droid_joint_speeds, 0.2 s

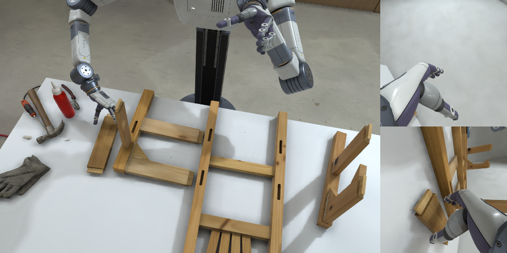R joints 14 66 -39 95 -67 35 59, 513 -328 841, 64 5 -77, -8 100 0, 93, tips 15 -7 124, 21 98 126, 4 104 125, -12 104 122, -28 103 103. L joints 55 24 -31 139 -13 -89 123, 525 140 1405, 84 -53 15, -50 -84 -21, 96, tips 15 12 123, 21 -106 124, 4 -106 125, -13 -107 122, -28 -104 102. Torso joints 754. Base. Camera 1133 150 1887, -54 -12 -83, -22 98 0

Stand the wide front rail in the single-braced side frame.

[0.14, -0.30, -0.06, -0.36, -0.06, 0.11, -0.16, 0.13, 0.000, 0.000, 0.000, 0.000, 0.000, 0.000, 0.000, -0.011, 0.000, -0.002, -0.005, -0.002, 0.000, -0.009, 0.004, 0.01, 0.00, 0.00, 0.02, 0.00, -0.02, -0.01, 0.00, 0.000, 0.000, 0.000, 0.000, 0.000, 0.000, 0.000, 0.000, 0.000, 0.000, 0.000, 0.000, 0.000, 0.000, 0.000, 0.000, 0.000, 0.000, 0.00]
